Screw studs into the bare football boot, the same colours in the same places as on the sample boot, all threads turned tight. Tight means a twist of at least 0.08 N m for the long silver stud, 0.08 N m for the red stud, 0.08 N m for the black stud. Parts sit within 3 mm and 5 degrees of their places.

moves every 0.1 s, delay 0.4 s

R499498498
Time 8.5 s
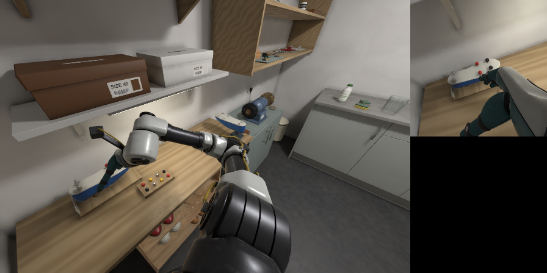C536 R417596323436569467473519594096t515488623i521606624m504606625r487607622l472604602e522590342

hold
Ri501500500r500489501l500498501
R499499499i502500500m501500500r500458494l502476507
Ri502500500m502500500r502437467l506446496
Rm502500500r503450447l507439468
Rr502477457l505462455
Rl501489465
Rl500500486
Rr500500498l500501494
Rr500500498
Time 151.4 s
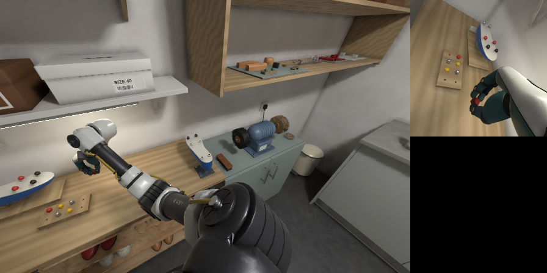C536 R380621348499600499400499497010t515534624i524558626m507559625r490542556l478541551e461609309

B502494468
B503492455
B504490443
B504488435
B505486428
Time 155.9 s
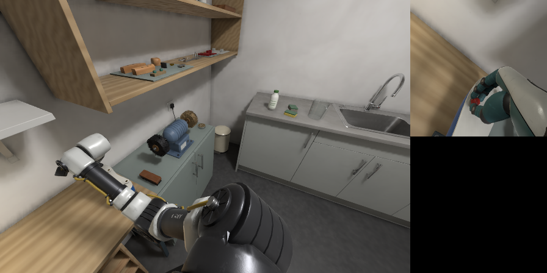C536 R380627345498600500416499554009t516534624i524556625m506559625r490543556l478541551e459617293

R502500499501553499500
R502500499501552499500t499513495
R502500499501549500500
R502499499501542500500
R502499499500534500500
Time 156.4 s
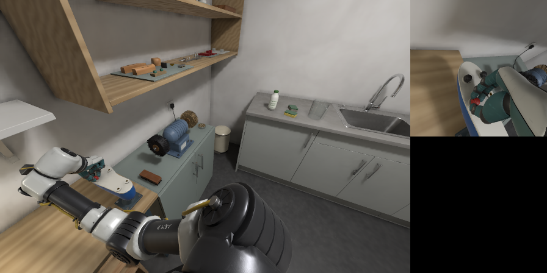C536 R380627346499600500492500600009t516534624i524556625m506559625r490543556l478541551e447609284

R502499498500529500500
R502499498500526500500
R503496498500516499500
R503494498
R503495498500501500500
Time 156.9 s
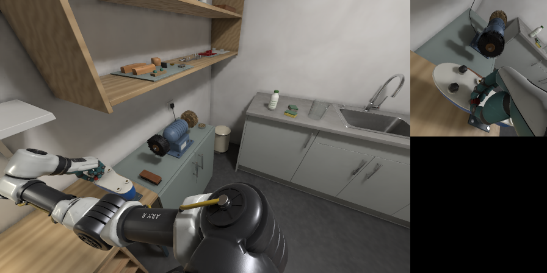C536 R380627346500600501558499582009t515534624i523556625m506559625r490543556l478541551e437590288

hold
hold
R502498498500499500500t500510497i499495498m500495498
R502500498500497500500t500503499i500499499m500499499
R503500497500496500500t500499500i500501500m500501500
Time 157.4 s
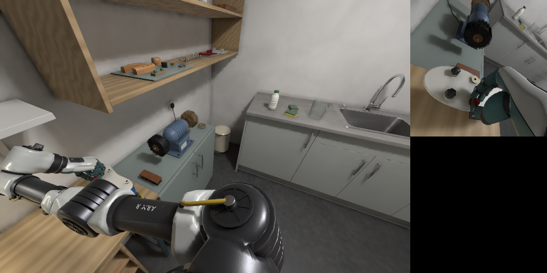C536 R381627345501600501569499573009t515534624i523556625m506559625r490543556l478541551e435582289

R502500498500494500500t500497500i500504500m500504500
R501500498500485500500t499495500i499506500m500506500r500500501
R501500498500475500500t499494500i500509500m500507500r500499502l501498503
R502499498500469500500t500497500i500507500m501503500r500498506l501498505
R501497498501463500500t500500501i500503500r500499504l500499504
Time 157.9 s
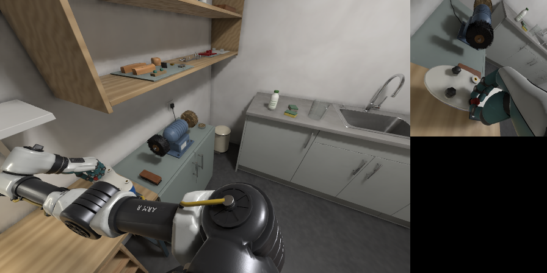C536 R380627345500600501565499576012t515532624i524558625m505560625r490543556l478541551e435585289

R500498498501455500500t500501500r500497504l500500502
R501499498500449500500r500498504l500500502
R502499500500445500500
R501498500500444500500
R501498499500444500500r500501501l500500502
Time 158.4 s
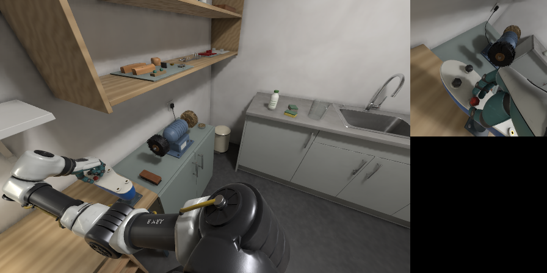C536 R380628345500600501512499599023t515528625i524566625m506565625r490541561l478540555e444605284

R500498499500444501500r500501501
R500498499500443501500r500501501
R500498499500444500500l501500501
R501498498499444500500r500500501
R501497499499443500500
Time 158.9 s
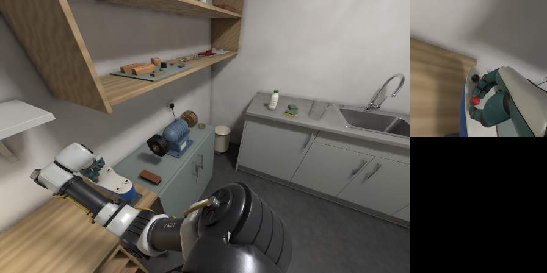C536 R380628345500600500425499566022t515528624i524565625m506565625r490540565l478539558e457617290

R501497499499443500500
R501497499499448500500
R501498499498455500500
R501498499499461500500
R501497498499468500500
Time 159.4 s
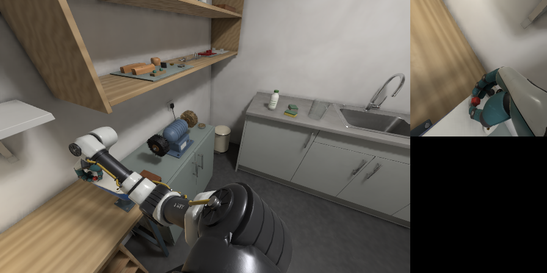C536 R380628345499600501404500472022t515528624i524565625m506565625r490540566l479539559e461609309

R501497498500482500500
R501497498500494500500
hold
hold
hold
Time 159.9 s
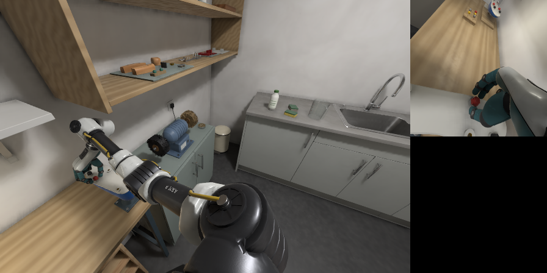C536 R380628345499600499438499422022t515528624i524565625m506565625r490540566l479539559e452591315

hold
hold
R501498498
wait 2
R502498498500501500500t500504500i500496500m500496500
R501498498500503500500
R501499498500504500500t500504500i500496500m500495500
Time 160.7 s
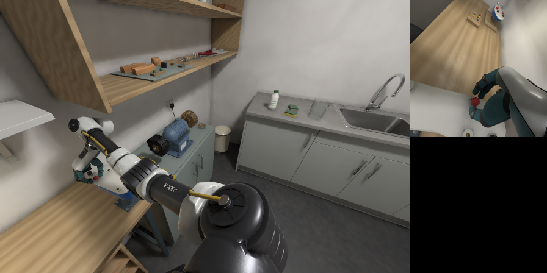C536 R380628345500600499438499421022t515528624i524565625m506565625r490540566l479539559e451591315

R501498498500506500500t500504500i500496500m500495500
R501498498500518500500t500501500i500496500m500495500
R501498499500532500500t500499500i500496500m500501500
R502499499501543500500t501502500i500500499m500498499
R502499499501549500500t502508498i500499499m499496498r500500499
R500499498500554500500t502513496i499495498m499493497r500500497l500500497
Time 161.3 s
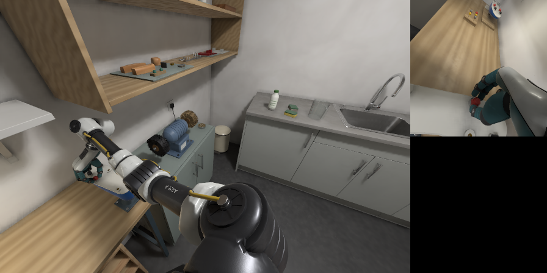C536 R380628345500600499432499427014t515532624i524560625m507560626r490540566l479539559e454596314

R500499498500556500500t502514496i498493498m499491497
R500498498501556500500t501513496i498493498m500492497r500500497l501500497
R500498498501557500500r500500497l501501498
R500498499501556500500r500500497l501501498
R501498499501556499500r500500497l500500498
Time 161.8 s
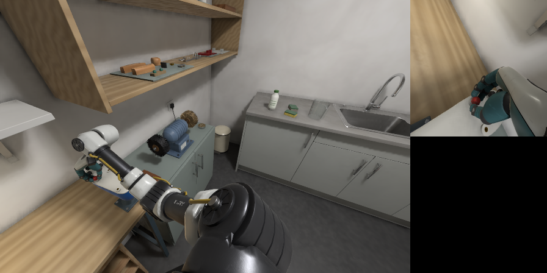C536 R380628345499600499400499499011t515534624i524559625m506559625r490540564l479539558e462614303

R501498499501556499500r500500497l500500498
R501498499500556499500
R501498499500555499500r500501498l500501498
R501498499501554499500
R501498499501551499500
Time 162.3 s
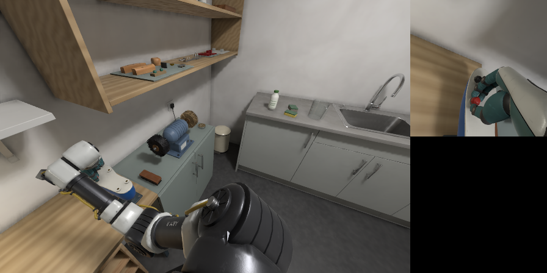C536 R380628345499600500445499584010t515534624i523559625m506559625r490540560l479540554e453615285

R502498499501541500500r500501499l500501499
R502498499500533500500
R502498499500529500500
R502498499500526500500t500513496r499501499
R502498498500516500500
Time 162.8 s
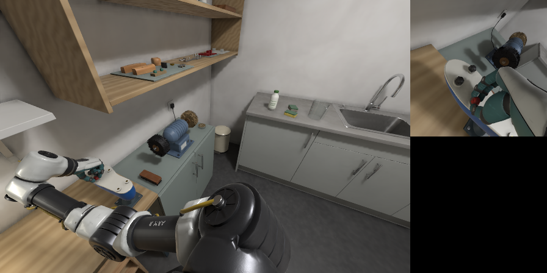C536 R380628345500600501534499594010t515534624i523559625m506559625r490541558l478541552e440598285

hold
hold
Ri499494498m500494497r500501499
R502498498499498501500t500506498i500497499m500497499r500501500
R502498498499497500500t500499500i500501500m500501500r500499500
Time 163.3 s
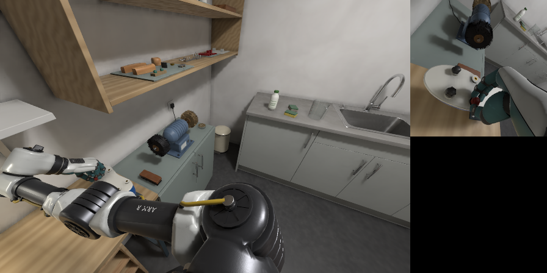C536 R381628345501600501569498572010t515533624i523558625m506558625r490542556l478542551e435582289

R502498498500496500500t500498500i500503500m500502500r500499500
R501498498500494500500t500496500i500505500m500505500
R500499498500484501500m500505500
R500499498499473501500i500503500
R501499498500468500500i500502500m500503500r500499502l500498504
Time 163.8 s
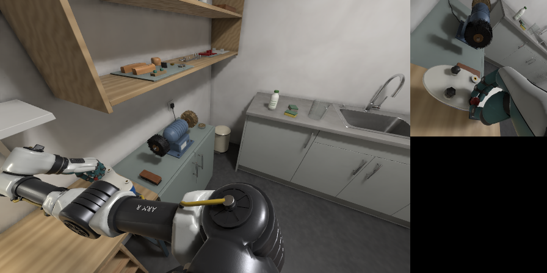C536 R381628345501600501567498574014t515531625i524560625m507559625r490542556l478542551e435584289

R501498499500462500500r500499506l500499503
R501499499500454500500r500499505l501498506
R501499499500448500500l500500503
R501498499501445500500r500500502l500500503
R501498499501444500500r500500502l500500502
